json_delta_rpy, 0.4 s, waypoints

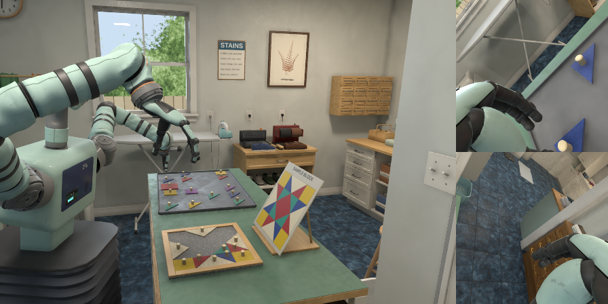R 499 -308 1287, 0 0 -100, 94 -34 0, 81, tips 13 -10 103, 18 89 104, 3 90 105. L 209 661 965, 0 0 -100, 34 -94 0, 33, tips 13 -16 105, 20 -62 105, 6 -62 106. Base. Camera 658 -953 1447, -7 97 -23, 100 8 1

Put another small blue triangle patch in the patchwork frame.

{"right": {"position": {"x": 0.1, "y": -0.3, "z": -0.1}, "rotation": {"roll": -0.1, "pitch": 0.0, "yaw": 0.5}, "thumb": {"thumb_x": -0.1, "thumb_y": 0.0, "thumb_z": 0.0}}, "left": {"position": {"x": 0.0, "y": 0.0, "z": -25.0}, "grip": 0.29, "thumb": {"thumb_x": 0.0, "thumb_y": -6.0, "thumb_z": 0.0}, "index": {"index_x": 0.0, "index_y": 5.0, "index_z": 0.0}, "middle": {"middle_x": 0.0, "middle_y": 6.0, "middle_z": 0.0}}, "base": {"forward": 0.1, "left": 0.0, "turn_left": 0.0}}
